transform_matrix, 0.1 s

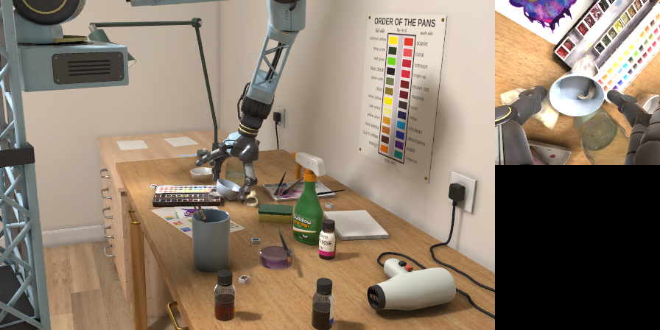R 599 177 45, -19 25 -95, -17 94 28, 98, tips 0 -62 176, 30 125 157, 0 59 178, -30 125 157. Base. Camera -241 -1180 566, 53 80 -27, 83 -55 1
matrix: -0.966 -0.174 -0.190 0.599 -0.219 0.943 0.249 0.177 0.136 0.282 -0.950 0.045; gripper: 0.098; thumb: 0.000 -0.062 0.176; index: 0.030 0.125 0.157; middle: 0.000 0.059 0.178; ring: -0.030 0.125 0.157
base: 0.000 0.000 0.000

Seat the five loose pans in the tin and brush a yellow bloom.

matrix: -0.966 -0.174 -0.189 0.599 -0.219 0.943 0.249 0.177 0.135 0.282 -0.950 0.045; gripper: 0.096; thumb: 0.000 -0.059 0.176; middle: 0.000 0.058 0.178
